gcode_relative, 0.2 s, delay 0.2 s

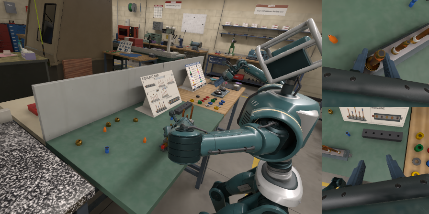R 401 -404 264, 58 21 -79, 35 -94 1, 50. L 462 120 63, 54 -44 -72, -64 -77 -2, 36. Base. Camera 116 833 586, 46 -78 -42, -83 -54 10

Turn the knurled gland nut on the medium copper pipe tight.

T2 G91 G1 X-25.2 Y15.2 Z-0.3 A0.0 B0.0 C0.0 S35.7
M100 (base) -0.2 -0.3 0.0
